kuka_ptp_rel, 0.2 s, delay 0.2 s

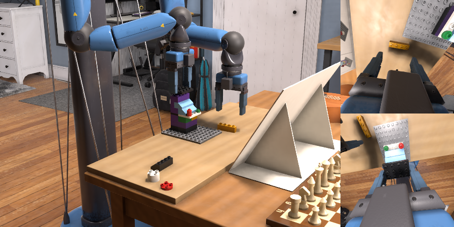R joints -43 -6 111 0 -106 43, 303 -1 171, 0 -1 -100, 0 -100 1, 63. L joints -16 3 86 0 -90 -68, 431 112 91, -1 0 -100, -99 -10 1, 76. Torso joints 793. Base. Camera 1198 -1174 561, -59 74 -31, 78 62 -1

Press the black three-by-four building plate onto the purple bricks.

R: PTP_REL {A1 -0.06, A2 0.03, A3 -0.28, A4 0.01, A5 0.24, A6 0.06}
R: GRIP(53.2)
